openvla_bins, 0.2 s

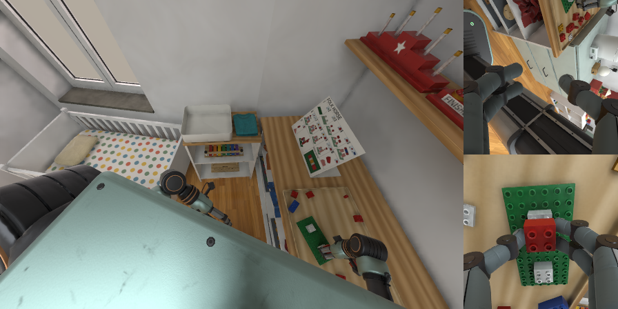R 426 421 684, 0 54 84, -94 29 -19, 25, tips 0 -22 145, 12 20 146, -12 21 146. L -31 240 554, 63 68 37, 62 -14 -77, 39, tips 0 29 146, 12 -28 147, -12 -28 147. Base. Camera 868, 0 -54 -84

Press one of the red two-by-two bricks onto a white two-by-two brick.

128 129 131 128 127 127 22 128 128 128 128 128 128 128 128 128 128 128 128 128 128 128 79 128 128 128 128 128 128 128 128 128 128 128 128
